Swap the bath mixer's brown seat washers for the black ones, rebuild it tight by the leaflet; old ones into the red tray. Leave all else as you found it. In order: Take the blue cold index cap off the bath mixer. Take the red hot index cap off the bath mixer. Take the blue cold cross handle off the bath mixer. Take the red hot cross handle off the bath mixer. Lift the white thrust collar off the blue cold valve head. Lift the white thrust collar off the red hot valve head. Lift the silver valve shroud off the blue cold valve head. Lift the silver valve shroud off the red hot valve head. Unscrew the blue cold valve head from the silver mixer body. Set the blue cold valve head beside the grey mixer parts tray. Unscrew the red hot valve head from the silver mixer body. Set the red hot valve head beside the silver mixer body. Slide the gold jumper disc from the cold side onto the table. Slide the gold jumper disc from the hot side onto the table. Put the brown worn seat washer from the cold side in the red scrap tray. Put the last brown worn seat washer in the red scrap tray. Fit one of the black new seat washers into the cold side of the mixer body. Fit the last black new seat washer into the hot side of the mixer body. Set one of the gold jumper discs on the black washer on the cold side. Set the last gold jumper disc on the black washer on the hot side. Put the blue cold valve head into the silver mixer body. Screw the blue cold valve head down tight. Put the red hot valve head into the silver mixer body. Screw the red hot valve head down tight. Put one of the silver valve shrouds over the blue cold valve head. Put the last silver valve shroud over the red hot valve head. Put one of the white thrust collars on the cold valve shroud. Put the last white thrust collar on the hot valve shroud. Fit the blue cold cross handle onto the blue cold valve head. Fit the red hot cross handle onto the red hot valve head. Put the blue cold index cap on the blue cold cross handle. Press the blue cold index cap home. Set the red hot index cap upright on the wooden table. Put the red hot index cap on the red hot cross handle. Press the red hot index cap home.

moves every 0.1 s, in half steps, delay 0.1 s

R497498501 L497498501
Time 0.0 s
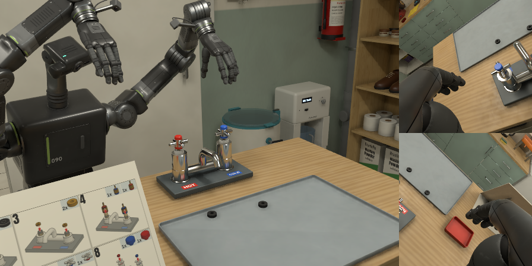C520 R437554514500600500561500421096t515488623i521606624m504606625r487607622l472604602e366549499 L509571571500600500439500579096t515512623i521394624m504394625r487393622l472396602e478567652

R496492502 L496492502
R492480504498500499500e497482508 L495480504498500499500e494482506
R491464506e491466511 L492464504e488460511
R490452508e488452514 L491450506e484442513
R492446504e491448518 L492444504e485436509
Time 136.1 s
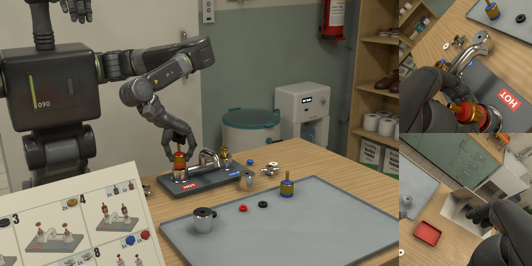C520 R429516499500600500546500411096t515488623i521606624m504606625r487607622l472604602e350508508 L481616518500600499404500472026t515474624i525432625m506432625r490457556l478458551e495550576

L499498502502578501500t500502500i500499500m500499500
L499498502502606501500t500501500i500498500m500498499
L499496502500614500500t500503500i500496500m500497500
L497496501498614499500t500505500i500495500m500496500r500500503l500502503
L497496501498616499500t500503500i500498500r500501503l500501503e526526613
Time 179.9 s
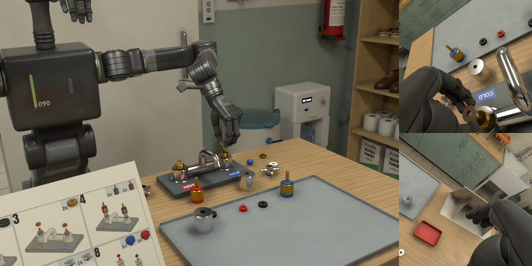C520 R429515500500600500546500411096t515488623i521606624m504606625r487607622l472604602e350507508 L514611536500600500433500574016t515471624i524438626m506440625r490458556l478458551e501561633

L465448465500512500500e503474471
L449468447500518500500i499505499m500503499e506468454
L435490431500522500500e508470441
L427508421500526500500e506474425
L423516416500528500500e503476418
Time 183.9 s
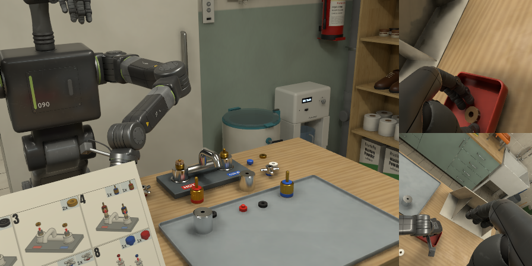C520 R429516499500600500546500411096t515488623i521606624m504606625r487607622l472604602e350508509 L444633454501600500520500598031t515477624i524431625m507431625r490460558l478459552e477567549

Lt501503500r500500503l501502503
Li500498500r500500502l500501504
L498498503t500499500r500500504l500500504
L498486503t501491499i499503500m499504499r500500503
L501472506500498500500t501482497i499508499m499508498r500499499l501499498e504478505
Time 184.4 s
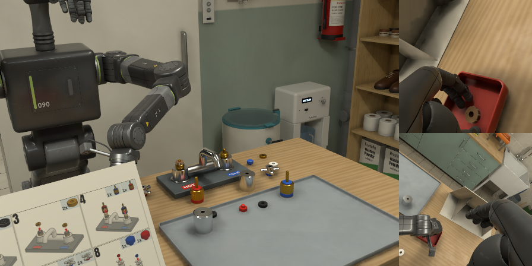C520 R429516500500600500546500411096t515488623i521606624m504606625r487607622l472604602e350508509 L444633454501600500519500598035t515479624i524428625m507431625r490460564l478461558e477567549

L508450517500494500500t502476493i499512497m499511496r500500497
L517440533500490500500t499506501i501500500m500496501r500500502l500500501
L530446556500486500500r500500502l500500502
L545460577500480500500r500500502
L553474590500476500500r500500501l500500501e558466576
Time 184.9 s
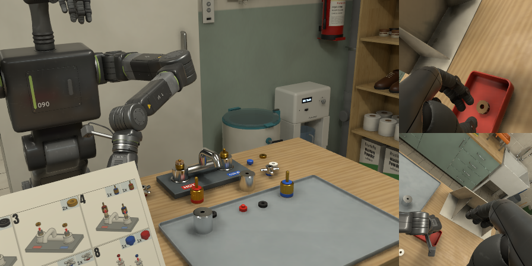C520 R428515499500600500546500411096t515488623i521606624m504606625r487607622l472604602e350508509 L448623461501600500513500599022t515470623i524433625m506433625r490460565l479460559e482558555

L556480594500474500500e553468580
L553484594502474501500
L553484594502474501500
L553484594503476499500
L554484593503476499500
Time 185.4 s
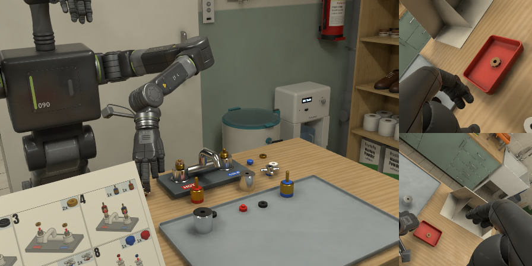C520 R429515500500600500546500411096t515488623i521606624m504606625r487607622l472604602e350508509 L462617485500600499490501600030t515476624i524431625m506431625r490460566l478461559e496552577

L556484594501474498500e528496592
L554486593500474500500
L550484588502476501500
L544488582503478499500
L534488561503484499500
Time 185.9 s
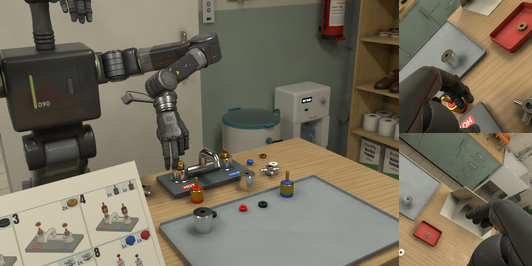C520 R429515500500600500546500411096t515488623i521606624m504606625r487607622l472604602e350508508 L476614509500600499468501595030t515476624i524431625m506431625r490460566l478461559e503552602

L521492540503490499500
L510494518
L503496507501498498500
hold
L497498501500500500500
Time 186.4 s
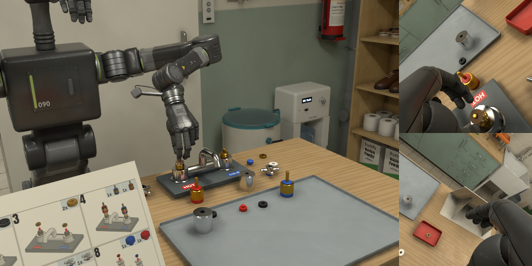C520 R429515500500600500546500411096t515488623i521606624m504606625r487607622l472604602e350508508 L481613518501600500460500592030t515476624i524431625m506431625r490460566l478461559e504554612

hold
L497500501
L497504501
L497512501
L497520501
L497522501499500502500
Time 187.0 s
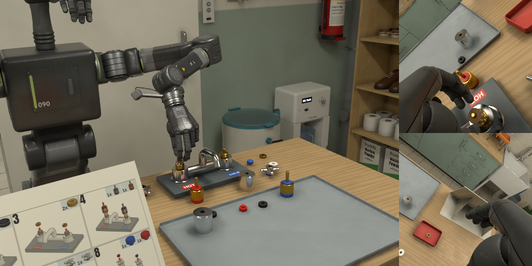C520 R429515500500600500546500411096t515488623i521606624m504606625r487607622l472604602e350508508 L481615518500600500460500592030t515476624i524431625m506431625r490460566l478461559e504555612

L497518501
L497512501t500495500i500504500m500505500
L497504501
Li500504500m500505500
L497496501501498498500t500496500i500504500m500505500
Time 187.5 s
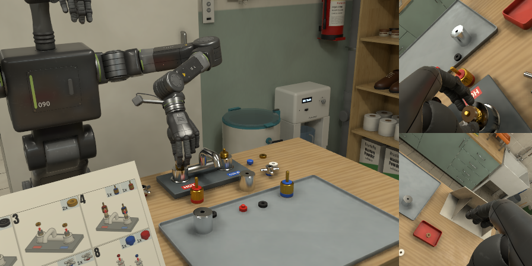C520 R429516500500600500546500411096t515488623i521606624m504606625r487607622l472604602e350508508 L481618518499600500460500592022t515472624i524435625m506435625r490460566l478461559e504557612

Lt500496500i500504500m500505500e498494499
L497498501500500500500t500501500i500504500m501500500
Lt500499500i499500500m500501499
Lt501493498i499501499m500504498r500500499
L497494501t501487497i499503499m500506498r500500497l500500497
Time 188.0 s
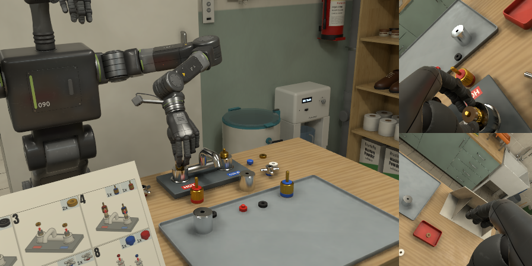C520 R429516500500600500546500411096t515488623i521606624m504606625r487607622l472604602e350508508 L481618518500600500460500591019t515472625i524438625m506438625r490460566l478461559e504556612

L497486501t501489497l501500497
L497476501i499505499m500506498r500500497
L497468501r500500497l501499498
L497472501l501500498
L497484501t501490497r500500497l500500498
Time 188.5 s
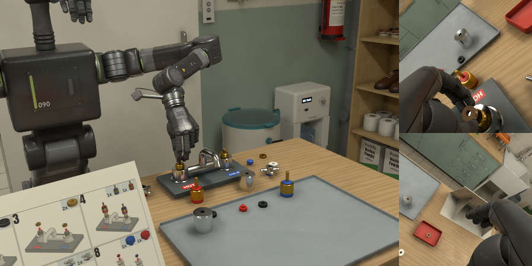C520 R429515500500600500546500411096t515488623i521606624m504606625r487607622l472604602e350508508 L481614518500600500460500592016t515469624i523438625m507438625r490460561l479460556e504555612

Ll500500498
Lm499507497r500499497l500500498
Lt500489497i499506498l500499498
Lt500490497i500505498l500499498
L490500489500502500500m500505498r499499498
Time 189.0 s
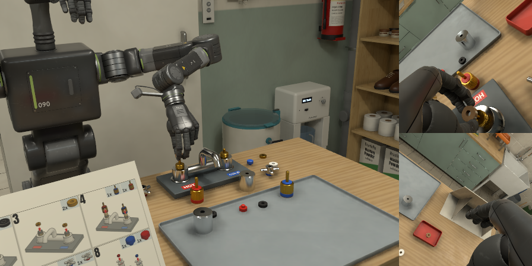C520 R429516500500600500546500411096t515488623i521606624m504606625r487607622l472604602e350508508 L481613518500600500460500591016t515469624i523438625m506439625r490459558l479459552e504554612

L483502472500504500500t500491498i500504499l500499499
L470508447500508500500t500492498i499503499r500499499e493482438
L459512423500512500500r500498499e488482413
L452514406500516500500m500504499
L447516398498516499500
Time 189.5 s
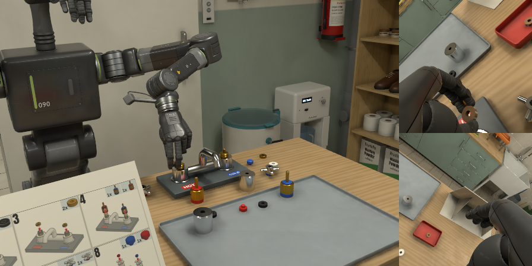C520 R429515500500600500546500411096t515488623i521606624m504606625r487607622l472604602e350508508 L475615505499600500466499594016t515470624i524438625m506439625r490457556l478458551e503552600

L445518397498516499500
L444516399498516499500e460502397
L444516399498516499500
L447516398498516499500
L448516401498516499500
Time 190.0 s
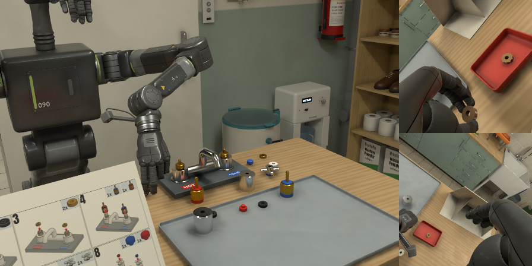C520 R429516500500600500546500411096t515488623i521606624m504606625r487607622l472604602e350508509 L462620478500600501480499598016t515470624i524438625m506438626r490457556l478458551e494552573

L452514409498514499500
L464510431498512499500
L475506455497508501500
L488502478e483504482
hold
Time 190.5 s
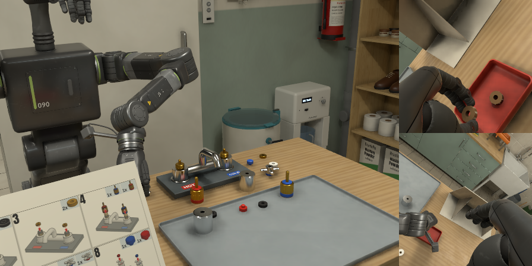C520 R428516499500600500546500411096t515488623i521606624m504606625r487607622l472604602e350508509 L453624460500600500490500600016t515470624i524438625m506438626r490457556l478458551e482558555

hold
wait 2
L497498501
hold
L497506498
L496516495
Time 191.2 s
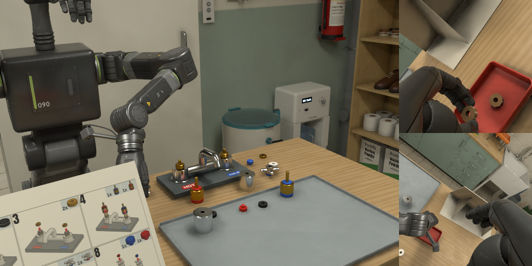C520 R429516499500600500546500411096t515488623i521606624m504606625r487607622l472604602e350508509 L453624459500600500490500600016t515470624i524438625m506438626r490457556l478458551e481557554

L496528495
L496534495501500498500
L498530496
L497520498t501494499i500502500
L497508501t500498500i500501500m500502500
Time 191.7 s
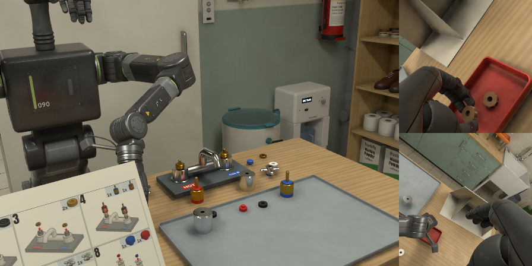C520 R429516499500600500546500411096t515488623i521606624m504606625r487607622l472604602e350508509 L452631458500600501490500600016t515470624i524438625m506438626r490457556l478458551e480562552

Lt500501500i500499500m500499500
hold
Lt500501500i500498500m500498500
Lt500502500i500497500m500497500
Lt500505500i500495500m500494500r500501501l500500501
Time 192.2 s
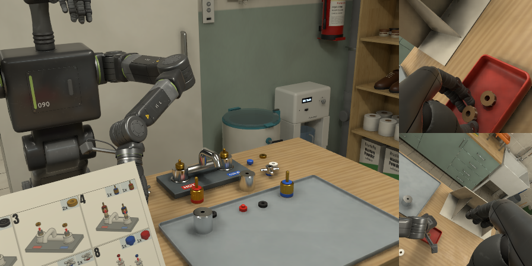C520 R429515500500600500546500411096t515488623i521606624m504606625r487607622l472604602e350508509 L452632458500600500490500600020t515471624i524436625m506437626r490457556l478458551e480562552

Lt500504500r500502504l501502503
Ll500501503
Lm500499499r500501506l500502505
Li500499500r500501505l500501503
Lr500501504l500500503
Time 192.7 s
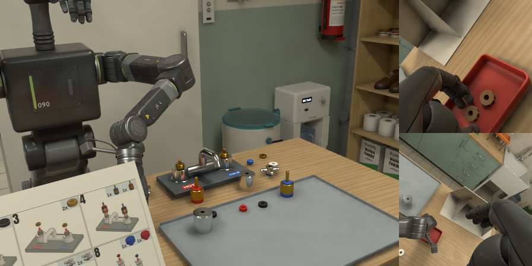C520 R429516500500600500546500411096t515488623i521606624m504606625r487607622l472604602e350508509 L452632458500600500490500600029t514476624i524432625m506431626r490459560l478460555e480562552

L499498502500498500500r500500502l501500502
Lr500500502
Ll501500501
L499494502l500500501
L499480502500498500500
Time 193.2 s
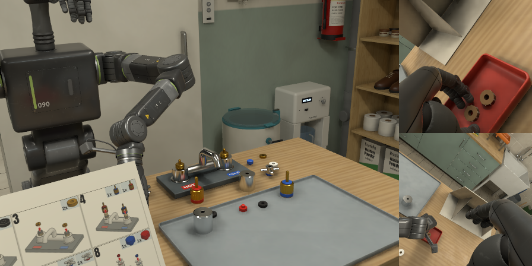C520 R429516500500600500546500411096t515488623i521606624m504606625r487607622l472604602e350508509 L452632458500600500490500599030t514476624i524431625m506431625r490460566l479461559e480562552

L503464502500496500500
L511454505500486500500e503470507
L522456507500476500500e503470507
L531468511500468500500e503474507
L539484514500464500500
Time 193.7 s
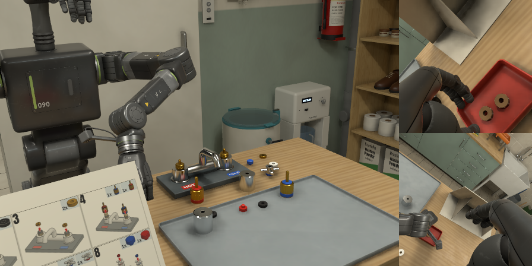C520 R428515500500600500546500411096t515488623i521606624m504606625r487607622l472604602e350508509 L456624459500600500477500597030t514476624i524431625m506431625r490460566l478461559e480557553

L542492513500460500500
L540496512501460498500
L540494512501460498500
L539492514499460497500
L539494514498460499500
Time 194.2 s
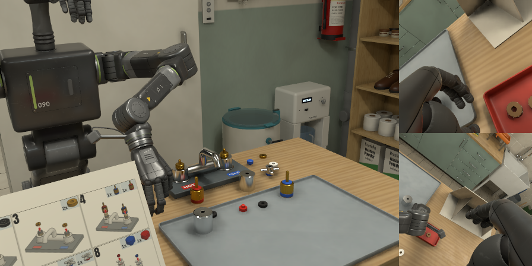C520 R429516499500600500546500411096t515488623i521606624m504606625r487607622l472604602e350508509 L467622462500600500445500584030t514476624i524431625m506431625r490460566l478461559e481555555

L539494514500460500500e495492497
L542494513501460498500
L540492512501460498500
L539494514500460500500
L541494515500458500500
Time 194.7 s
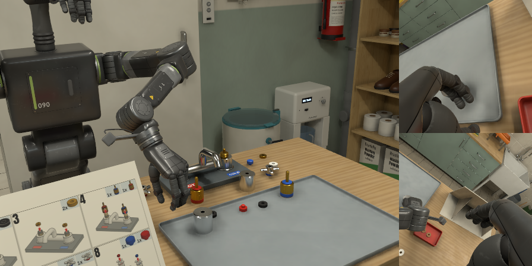C520 R429515499500600500546500411096t515488623i521606624m504606625r487607622l472604602e350508509 L477621465500600500419500559030t514476624i524431625m506431625r490460566l478461559e480553554

L541494515501460498500
L539494514501460498500
L539494514500460500500e487502487
L540494512500460500500e485504486
L540492512501460498500e484508485
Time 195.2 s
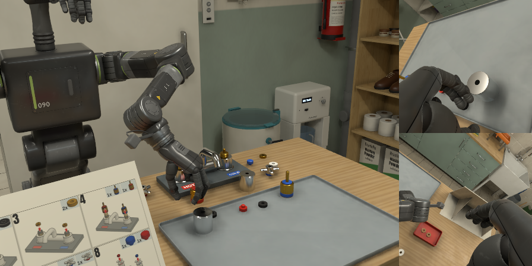C520 R429515500500600500546500411096t515488623i521606624m504606625r487607622l472604602e350508509 L488620469500600500403500526030t514476624i524431625m506431625r490460566l478461559e479554552

L539496514501460498500e484510487
L539494514498460499500e483508482
L539498514500460500500
L531514511500466500500
L525530509501474498500
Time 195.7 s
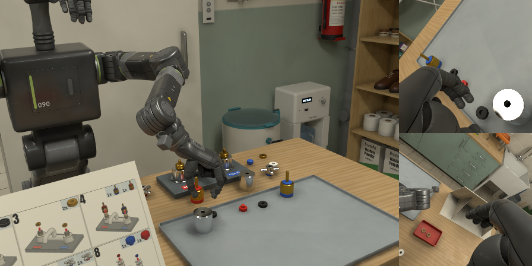C520 R429515500500600500546500411096t515488623i521606624m504606625r487607622l472604602e350507509 L499620472500600500400500490030t514476624i524431625m506431625r490460566l478461559e475556548

L516536505501484498500
L505532503
L499518502
L499504502498500499500
L499498502
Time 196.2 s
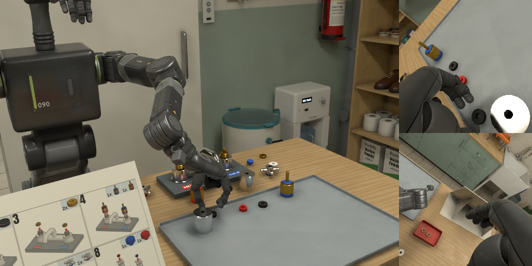C520 R429516499500600500546500411096t515488623i521606624m504606625r487607622l472604602e350508509 L502628473500600501402500480030t514476624i524431625m506431625r490460566l478461559e472563546

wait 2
Lt501501500i500498501m500501500
Lt500510502i498488503m499510494
Lt500523502i496475502m499523475
Lt500530499i493471498m500522461
Lt501525496i494478495m501512465
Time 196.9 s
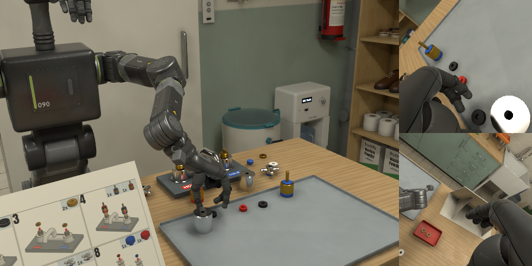C520 R429516499500600500546500411096t515488623i521606624m504606625r487607622l472604602e350507509 L502628473500600500402500480042t514487627i522416628m505444615r490460566l478461559e472563546

Li495489497m501504479
hold
Lm500500495
Lt500501500m500499496
Lt500489502i500510502
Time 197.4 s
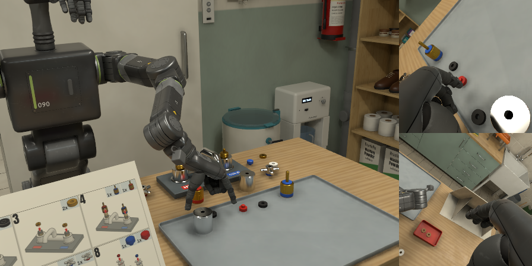C520 R429516500500600500546500411096t515488623i521606624m504606625r487607622l472604602e350507509 L502628473500600500402500480071t515512623i515395624m506457577r490460566l478461559e472563546

Lt500484502i500516501
Lt500484497i500516496
Lt500488491i500512489
Lt500488484i501511484
Lt500491486i501510488
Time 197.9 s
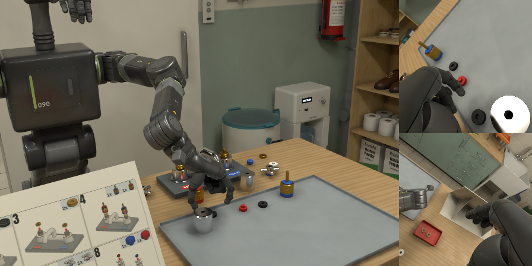C520 R429516500500600500546500411096t515488623i521606624m504606625r487607622l472604602e350507509 L502628473500600500402500480042t515493621i515415620m506456574r490460566l478461559e472563546

Lt501489491i501510494
Lt500498499i500499501
Lt501493498i501506498m500500498r500500499l501500499
Lt500498499i500504499m500500499r500500501l500500501
Lt501497499m500500501r500500501
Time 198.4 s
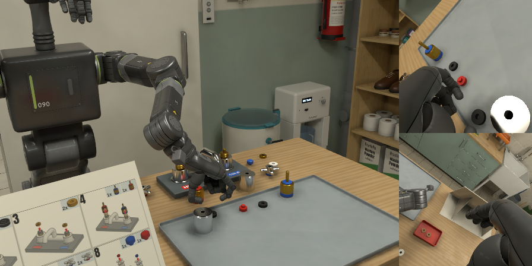C520 R429516500500600500546500411096t515488623i521606624m504606625r487607622l472604602e350507509 L502628473500600500402500480024t516481607i516426609m506456574r490460566l479461559e472563546

Lt500499500m500500501
Lt499500500i500501500
Lt500495499i501507498m500500498r500500498l501500498
Lt501499500i500499500m501500500r500500499l501500500
Li500498500m500500501
Lm500500501r500500501
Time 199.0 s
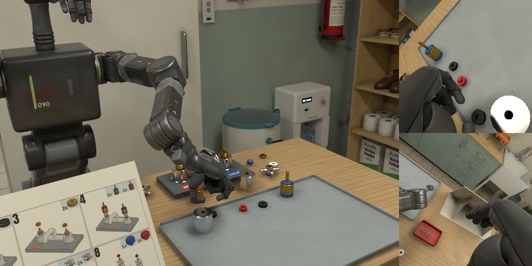C520 R429516500500600500546500411096t515488623i521606624m504606625r487607622l472604602e350507509 L502628473500600500402500480015t517475606i517433607m506457573r490460565l479461559e472563546

hold
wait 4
L497508505
L497522508
L498538506
L499544504
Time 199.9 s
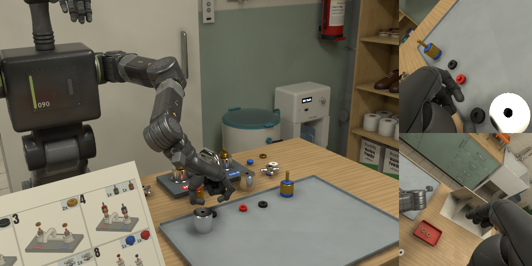C520 R429515500500600500546500411096t515488623i521606624m504606625r487607622l472604602e350507509 L502630473500600500402500480018t517476606i517430607m506457574r490460566l479461560e473564546

L498538503
L496524502t500497500i500502500
L497508501500498500500t500495500i500504501
Li500504501
Lt499497500i500505500
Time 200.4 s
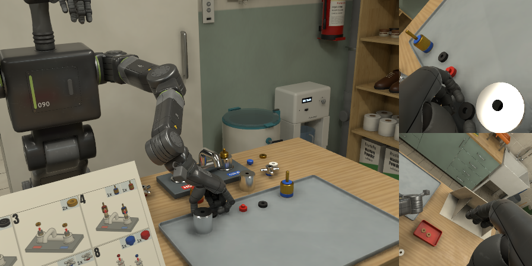C520 R429515500500600500546500411096t515488623i521606624m504606625r487607622l472604602e350507509 L502638474500600500402500480015t518474606i517432607m506457574r490460566l479461560e472569545

Li501505500
Li500502500
Lt499500499r500500499l500500499
Lt500498499i501503499m500500497r500500497l500500497
Lt500497499
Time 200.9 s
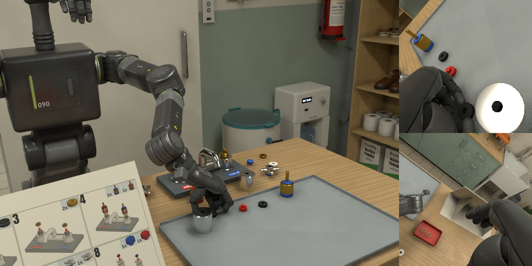C520 R429516500500600500546500411096t515488623i521606624m504606625r487607622l472604602e350508509 L502638474500600500402500479010t518472606i518436607m506457574r490460566l479461560e472569545

L496494502t500496499i500505499m500500497r500500497l501500497
L496488502t500496499i500505499m500500497r500500497
L497482501m500500497r500500497l501500498
L499478502m500500497r500500497l500500498
L499476502t500498499i500503499m500500497l500500498
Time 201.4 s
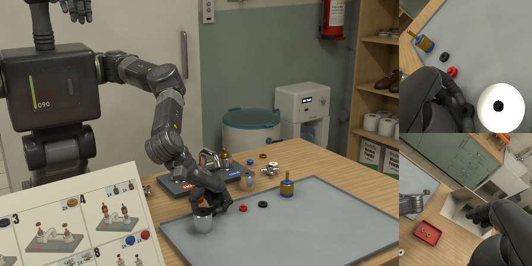C520 R429516499500600500546500411096t515488623i521606624m504606625r487607622l472604602e350508509 L502637474500600500402500479009t518471606i518437608m506456569r490460561l479461555e472568545

L499478502m500499498r500499499l500499499
L497484501r499498500l500499500
Lm500500501
hold
hold
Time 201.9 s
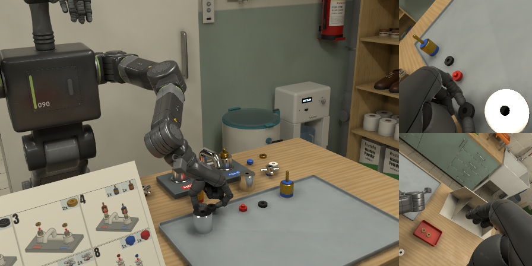C520 R429515500500600500546500411096t515488623i521606624m504606625r487607622l472604602e350507509 L502633474500600500402500479009t518470607i518437608m506456567r490459560l479459554e473566546

L499482502e498486499
L499460502
L498428503
L497408505
L500400514500504500500
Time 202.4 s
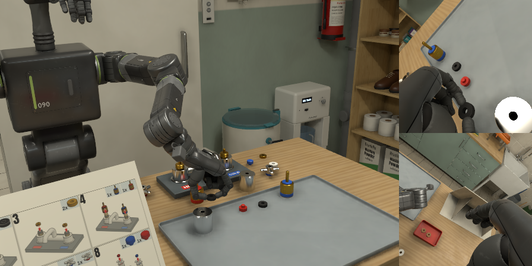C520 R429516499500600500546500411096t515488623i521606624m504606625r487607622l472604602e350508509 L502623474500600500402500479009t518470607i518437608m506456567r490459560l479459554e473561547

L504410527500512500500e531440537
L510438547500522500500
L514466566502532501500
L517488580502536501500
L516496585499540502500
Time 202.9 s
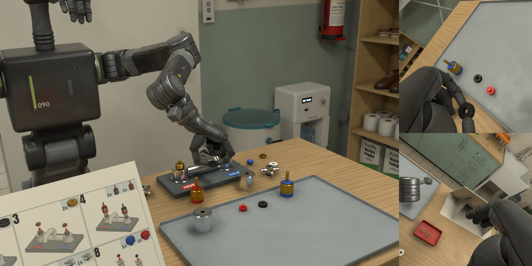C520 R429516500500600500546500411096t515488623i521606624m504606625r487607622l472604602e350508509 L504607485500600500400500497009t518470607i518437608m506456567r490459560l479459554e484548560

L515500586500540500500
L515500584500540500500t501498499i501504498e550496609
L513498583502540501500m500500499
L513500585502540501500t501497499i501505498r500499499l500500499
L515500584500540500500m500499498r500499498
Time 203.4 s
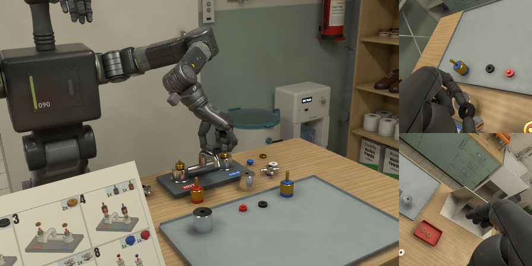C520 R429516500500600500546500411096t515488623i521606624m504606625r487607622l472604602e350508509 L509608507500600500406500533009t518471607i518437608m506456567r490459560l479459554e499546589

L516500585499542502500t500497499m500499498r500499498l500499498
L516498585499542502500t500496498m500499498r500499498
L515502584500540500500t499498499i500504499m500500499r500500499
L513510578500536500500i500503499m500501501l501501501
L513520568500532500500t500499499m500501502r500501502
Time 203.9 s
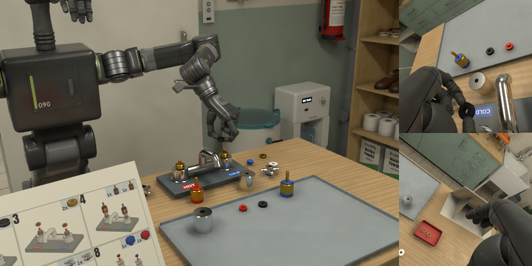C520 R429515500500600500546500411096t515488623i521606624m504606625r487607622l472604602e350508508 L513609528500600499423501564009t518470607i518437608m506455564r490457557l478458552e503555620

L506526545500522500500m500501502l501501502
L502528523502510501500m500500502r500501502
L500520507502504501500
hold
hold
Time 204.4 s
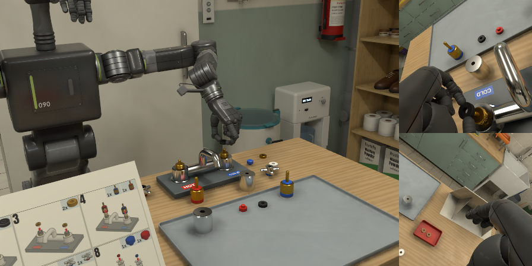C520 R429515500500600500546500411096t515488623i521606624m504606625r487607622l472604602e350508508 L514615537500600500433500574009t518471607i518437608m506456567r490459560l479460554e501562634

hold
L499508502
L499520502
L499524502
L498518499
L498516499
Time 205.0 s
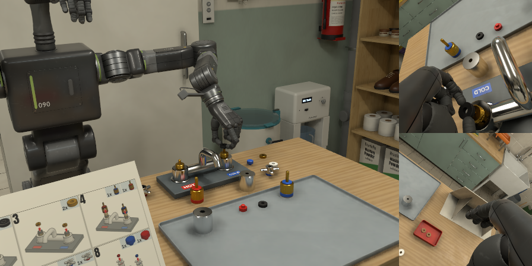C520 R429515500500600500546500411096t515488623i521606624m504606625r487607622l472604602e350508508 L515618537500600500433500574009t518471607i518437608m506456567r490459560l479460554e501562634

L497518501
hold
L497502501
hold
hold
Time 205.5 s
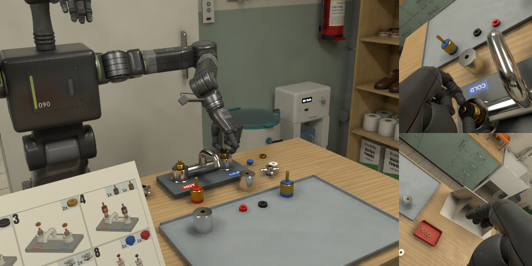C520 R429515500500600500546500411096t515488623i521606624m504606625r487607622l472604602e350508508 L515622537500600500433500574009t518471606i518437608m506456567r490459560l479460554e501563634

L497498501501498498500i501502499
Lt500501500i500501500
Li500499500
L497494501t500502500i500498500e501496503
L498484499t500502500i500498500e499494502
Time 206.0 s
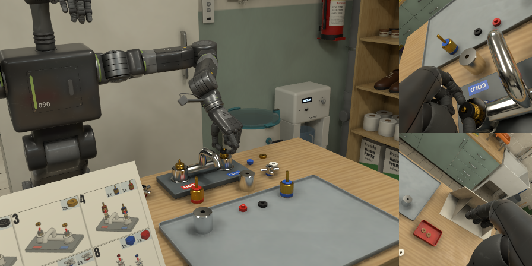C520 R429515500500600500546500411096t515488623i521606624m504606625r487607622l472604602e350508508 L515622537500600500432500574011t518472607i518435608m506456567r490459560l479460554e501562633

L501470496498498499500t500501500i500500499e500492500
L504458483498494499500t499504500i499495500m500500502r500500502l500500501e501486484
L510454466500490500500m500500504l500501502e505476463
L520470441500484500500m500500505r500500503l500502503e509464434
L525494421500478500500i500499500m500500504e510466408
